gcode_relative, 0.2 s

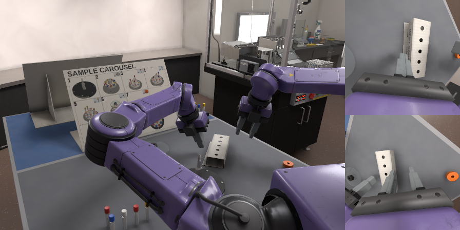R 560 18 95, 30 9 -95, -32 -93 -19, 36. L 584 162 50, 18 -40 -90, -53 -81 25, 0. Base. Camera -242 398 511, 91 -15 -39, -16 -99 1

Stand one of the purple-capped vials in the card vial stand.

T1 G91 G1 X-25.8 Y-30.7 Z11.4 A-5.3 B-0.8 C3.5 S37.9
T2 G91 G1 X-0.2 Y34.8 Z20.9 A1.7 B-0.1 C6.3 S15.0
